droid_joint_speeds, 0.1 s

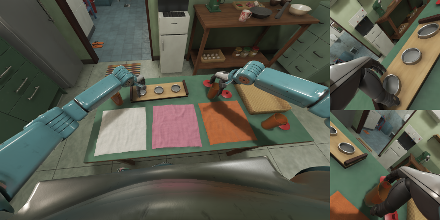R joints 56 62 -65 100 47 -50 41, 540 -339 862, 1 0 -100, 100 7 1, 77, tips 16 0 124, 21 92 125, 4 93 126. L joints 57 20 -62 76 29 -61 38, 605 94 824, 0 1 -100, -97 24 0, 77, tips 15 0 125, 21 -92 125, 4 -92 126. Torso joints 308. Base. Camera 135 -7 1347, 51 -5 -86, -10 -100 0

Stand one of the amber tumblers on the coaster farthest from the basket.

[0.00, 0.00, 0.00, 0.00, 0.00, 0.00, 0.00, 0.19, 0.000, 0.000, 0.000, 0.000, 0.000, 0.000, 0.000, 0.000, 0.000, 0.12, 0.08, 0.08, 0.25, 0.11, -0.29, -0.01, 0.19, 0.000, 0.000, 0.000, 0.000, 0.000, 0.000, 0.000, 0.000, 0.000, 0.000, 0.000, 0.000, 0.00]
